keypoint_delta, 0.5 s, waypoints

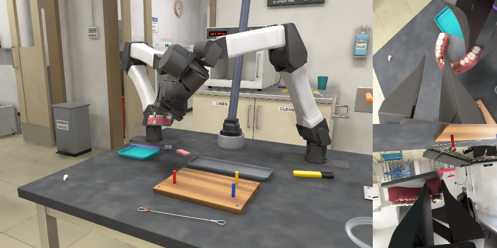R -55 210 938, -11 50 -86, 99 4 -10, 17. L -79 156 893, -60 69 41, 80 52 29, 25. Camera 348, 0 23 97, 100 0 0

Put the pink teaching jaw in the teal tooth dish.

R494492517528508500508501503 L515501505494502497483475509
